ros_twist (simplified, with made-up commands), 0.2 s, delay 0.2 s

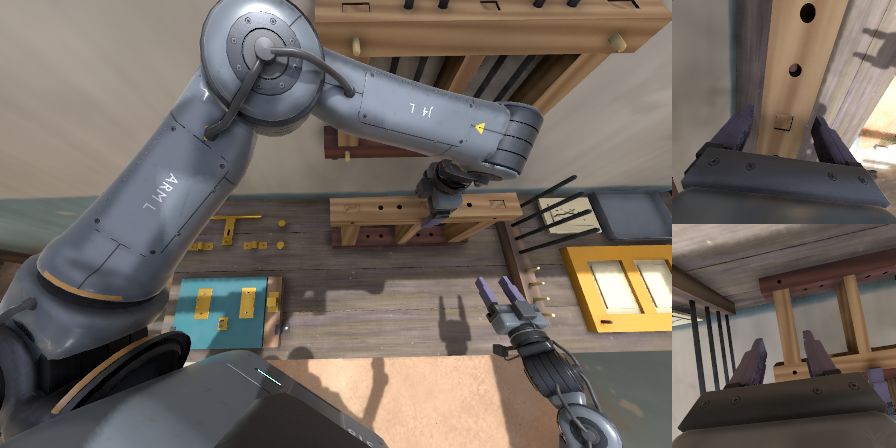R 455 -303 194, 75 44 -49, -51 86 1, 52. L 518 -54 290, 1 0 -100, -86 -51 -1, 81. Base. Camera 207 26 812, 30 16 -94, 48 -88 0

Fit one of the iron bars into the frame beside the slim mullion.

right_twist: {linear: {x: 0.154, y: -0.154, z: 0.122}, angular: {x: 0.04, y: -0.07, z: 0.00}}
right_gripper: {position: 0.039}
left_twist: {linear: {x: -0.150, y: 0.105, z: 0.124}, angular: {x: -0.03, y: 0.02, z: -0.01}}
left_gripper: {position: 0.081}
cmd_vel: {linear: {x: 0.000, y: 0.000}, angular: {z: 0.00}}
